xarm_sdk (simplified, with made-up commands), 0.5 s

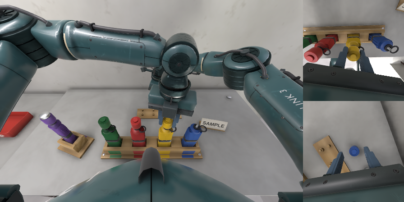R 595 -1 68, 6 23 -97, 97 -26 0, 54. L 308 -51 208, -1 0 -100, -25 -97 0, 31. Base. Head 0 45. Camera 111 0 498, 71 0 -71, 0 -100 0
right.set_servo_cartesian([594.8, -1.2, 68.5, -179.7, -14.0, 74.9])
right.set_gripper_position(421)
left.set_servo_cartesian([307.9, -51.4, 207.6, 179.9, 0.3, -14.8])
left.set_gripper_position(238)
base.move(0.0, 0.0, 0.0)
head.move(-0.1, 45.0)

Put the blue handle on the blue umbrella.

right.set_servo_cartesian([594.8, -1.2, 35.5, -180.2, -14.1, 75.0])
left.set_servo_cartesian([307.8, -51.3, 208.6, 179.9, 0.3, -14.8])
left.set_gripper_position(369)
base.move(0.1, 0.0, 0.0)
